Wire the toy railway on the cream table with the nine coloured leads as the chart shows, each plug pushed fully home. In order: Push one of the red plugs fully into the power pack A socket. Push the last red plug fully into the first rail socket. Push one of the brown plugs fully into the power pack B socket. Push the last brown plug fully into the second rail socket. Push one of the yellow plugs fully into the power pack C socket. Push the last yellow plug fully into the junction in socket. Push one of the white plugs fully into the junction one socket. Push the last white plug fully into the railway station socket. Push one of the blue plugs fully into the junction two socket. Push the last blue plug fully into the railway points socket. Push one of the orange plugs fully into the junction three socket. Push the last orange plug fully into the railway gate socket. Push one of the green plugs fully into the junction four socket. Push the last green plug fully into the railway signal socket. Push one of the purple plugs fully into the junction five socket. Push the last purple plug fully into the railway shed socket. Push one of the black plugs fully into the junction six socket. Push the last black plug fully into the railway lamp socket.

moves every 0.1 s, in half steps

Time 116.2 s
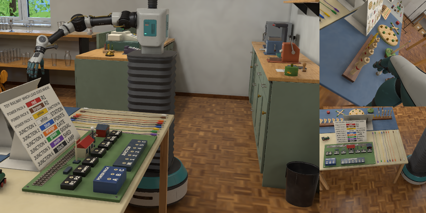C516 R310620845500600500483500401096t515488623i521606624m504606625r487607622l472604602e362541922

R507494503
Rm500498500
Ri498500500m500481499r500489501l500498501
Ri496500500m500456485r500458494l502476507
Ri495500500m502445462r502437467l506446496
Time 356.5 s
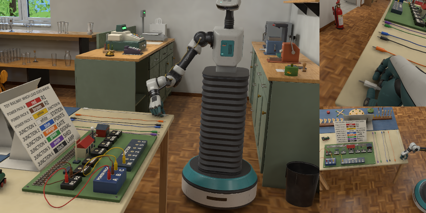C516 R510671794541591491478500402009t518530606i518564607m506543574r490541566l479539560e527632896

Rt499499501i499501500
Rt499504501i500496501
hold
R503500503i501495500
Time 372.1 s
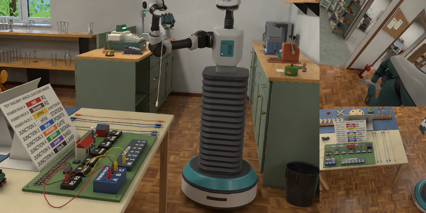C516 R516543811527592471560460430001t518535606i519556607m507545563r490543556l478542551e498577878

hold
hold
hold
hold
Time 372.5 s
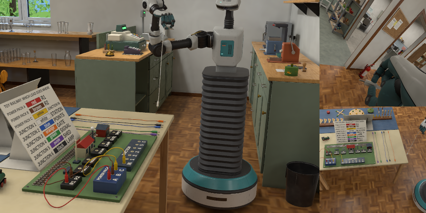C516 R516543811527592471560460430001t518535606i519556607m507545563r490543556l478542551e498577878

hold
hold
hold
hold
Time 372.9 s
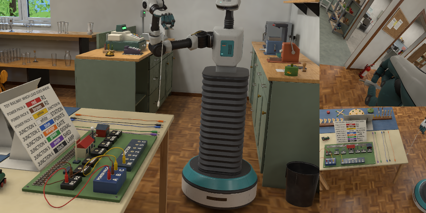C516 R516543811527592471560460430001t518535606i519556607m507545563r490543556l478542551e498577878

hold
hold
hold
hold
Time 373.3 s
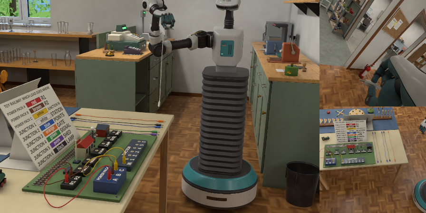C516 R516543811527592471560460430001t518535606i519556607m507545563r490543556l478542551e498577878

hold
hold
hold
hold
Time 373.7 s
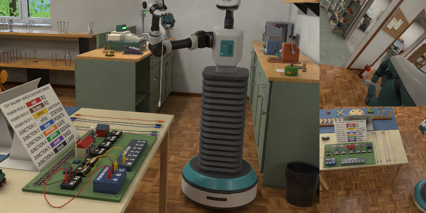C516 R516543811527592471560460430001t518535606i519556607m507545563r490543556l478542551e498577878

hold
hold
hold
hold
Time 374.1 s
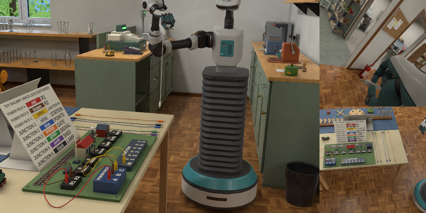C516 R516543811527592471560460430001t518535606i519556607m507545563r490543556l478542551e498577878

Rt501508496i501494498
hold
hold
hold
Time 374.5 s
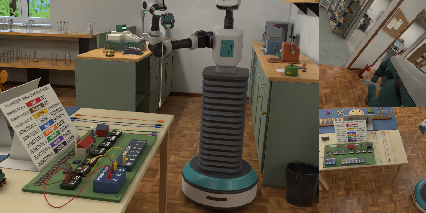C516 R516543811527592471560460430000t518535606i518556609m507545563r490543556l478542551e498577878

hold
hold
hold
hold
Rt501507497i502493496
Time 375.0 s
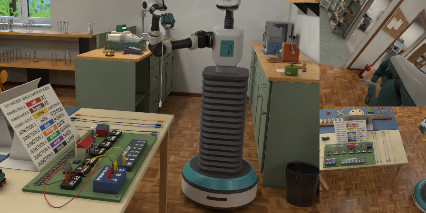C516 R516543811527592471560460430000t518535606i518556609m507545563r490543556l478542551e498577878

hold
hold
B503500500
B508500500
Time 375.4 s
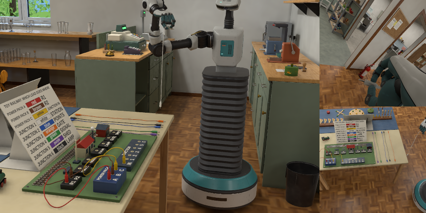C516 R516543811527592471560460430000t519535606i520556609m507545563r490543556l478542551e498577877

B514500500
B519500500
B524500501
B529500501
